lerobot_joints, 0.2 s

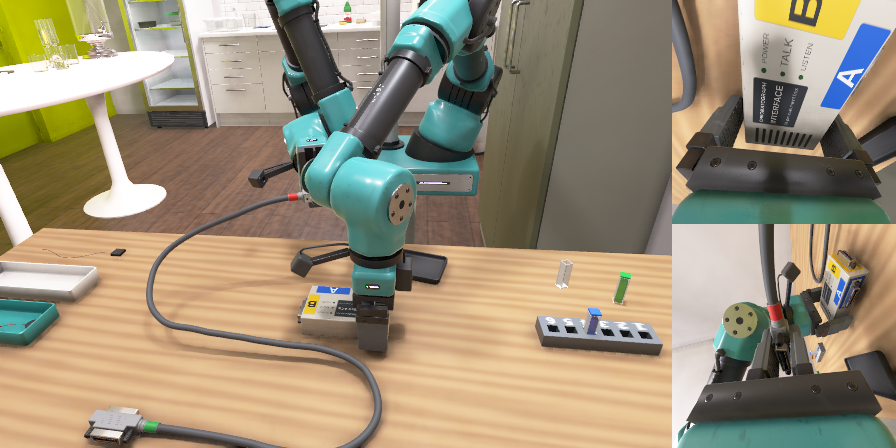R joints -19 41 129 5 -67 69, 631 -74 150, 94 30 -15, -14 -5 -99, 16. L joints -19 65 70 -24 54 -57, 753 22 16, 0 0 -100, -100 1 0, 94. Camera 1245 63 434, -86 -16 -48, -16 99 -5
{"right_j1.pos": -18.6, "right_j2.pos": 41.5, "right_j3.pos": 129.3, "right_j4.pos": 5.4, "right_j5.pos": -66.7, "right_j6.pos": 69.4, "right_grip.pos": 17, "left_j1.pos": -18.8, "left_j2.pos": 64.8, "left_j3.pos": 70.1, "left_j4.pos": -23.5, "left_j5.pos": 54.0, "left_j6.pos": -56.5, "left_grip.pos": 100}

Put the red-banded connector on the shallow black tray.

{"right_j1.pos": -19.7, "right_j2.pos": 41.5, "right_j3.pos": 128.7, "right_j4.pos": 8.4, "right_j5.pos": -64.8, "right_j6.pos": 68.6, "right_grip.pos": 0, "left_j1.pos": -19.0, "left_j2.pos": 64.1, "left_j3.pos": 69.9, "left_j4.pos": -23.2, "left_j5.pos": 54.8, "left_j6.pos": -56.7, "left_grip.pos": 100}
